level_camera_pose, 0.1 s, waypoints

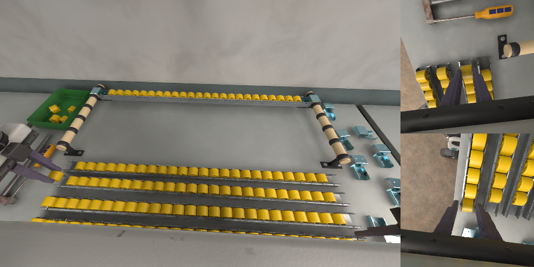R 421 482 -1, 0 100 0, 5 0 100, 42. L -444 450 174, 0 100 0, 8 0 100, 24. Base. Head 3 54. Camera 524, 0 81 58, 100 0 0
R605621250500600500505500600042 L389613293500600500508500600024 B500500500 E500500

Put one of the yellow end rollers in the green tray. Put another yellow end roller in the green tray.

R605621250499600500505500600042 L384602305496600507522494597000 E505499
